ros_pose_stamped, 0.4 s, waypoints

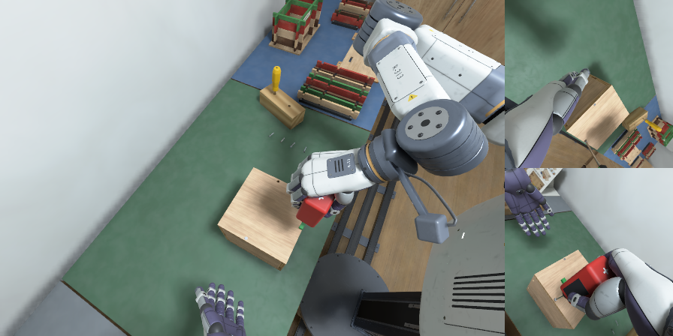R 362 -7 344, 1 4 -100, 92 40 3, 32, tips 31 24 123, 20 74 125, 4 67 124, -12 65 122, -27 68 109. L 436 170 284, 19 -97 -15, -36 -21 91, 30, tips 55 -104 75, 27 -144 97, 4 -154 102, -18 -145 97, -40 -123 85. Base. Camera 376 175 773, 26 -40 -88, -87 -49 -3
right_pose: {position: {x: 0.3618, y: -0.0066, z: 0.3441}, orientation: {x: -0.548, y: -0.836, z: -0.019, w: 0.004}}
right_gripper: {position: 0.0318}
right_thumb: {thumb_x: 0.0315, thumb_y: 0.0235, thumb_z: 0.1231}
right_index: {index_x: 0.0195, index_y: 0.0740, index_z: 0.1253}
right_middle: {middle_x: 0.0037, middle_y: 0.0667, middle_z: 0.1237}
right_ring: {ring_x: -0.0123, ring_y: 0.0652, ring_z: 0.1218}
right_little: {little_x: -0.0275, little_y: 0.0680, little_z: 0.1089}
left_pose: {position: {x: 0.4356, y: 0.1695, z: 0.2840}, orientation: {x: 0.754, y: -0.081, z: 0.191, w: 0.623}}
left_gripper: {position: 0.0300}
left_thumb: {thumb_x: 0.0555, thumb_y: -0.1036, thumb_z: 0.0748}
left_index: {index_x: 0.0271, index_y: -0.1436, index_z: 0.0966}
left_middle: {middle_x: 0.0042, middle_y: -0.1537, middle_z: 0.1021}
left_ring: {ring_x: -0.0179, ring_y: -0.1448, ring_z: 0.0974}
left_little: {little_x: -0.0397, little_y: -0.1227, little_z: 0.0850}
base: {forward: 0.0000, left: 0.0000, turn_left: 0.000}

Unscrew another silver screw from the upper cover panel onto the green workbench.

right_pose: {position: {x: 0.3619, y: -0.0074, z: 0.3350}, orientation: {x: -0.544, y: -0.839, z: -0.010, w: 0.004}}
right_gripper: {position: 0.0170}
right_thumb: {thumb_x: 0.0213, thumb_y: 0.0616, thumb_z: 0.1082}
right_index: {index_x: 0.0205, index_y: 0.0480, index_z: 0.1184}
right_middle: {middle_x: 0.0042, middle_y: 0.0597, middle_z: 0.1215}
right_little: {little_x: -0.0274, little_y: 0.0679, little_z: 0.1089}
left_pose: {position: {x: 0.4379, y: 0.1696, z: 0.2833}, orientation: {x: 0.755, y: -0.080, z: 0.190, w: 0.623}}
left_gripper: {position: 0.0304}
left_thumb: {thumb_x: 0.0561, thumb_y: -0.1037, thumb_z: 0.0746}
left_index: {index_x: 0.0270, index_y: -0.1437, index_z: 0.0970}
left_middle: {middle_x: 0.0042, middle_y: -0.1528, middle_z: 0.1018}
left_ring: {ring_x: -0.0180, ring_y: -0.1451, ring_z: 0.0976}
left_little: {little_x: -0.0395, little_y: -0.1235, little_z: 0.0844}
base: {forward: 0.0000, left: -0.0001, turn_left: 0.000}
